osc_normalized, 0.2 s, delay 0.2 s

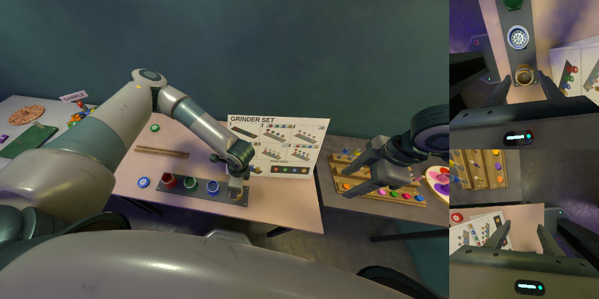R 383 -353 1052, 0 0 -100, -98 21 0, 74. L 366 8 894, 0 0 -100, 100 -1 0, 74. Base. Head 10 55. Camera 126 9 1517, 56 10 -82, 17 -98 0

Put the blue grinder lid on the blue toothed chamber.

[0.000, 0.002, 0.001, 0.000, 0.000, 0.000, -0.16, 0.013, 0.296, 0.021, 0.000, 0.000, 0.000, -0.15, 0.000, 0.000, 0.000, 0.000, 0.000]
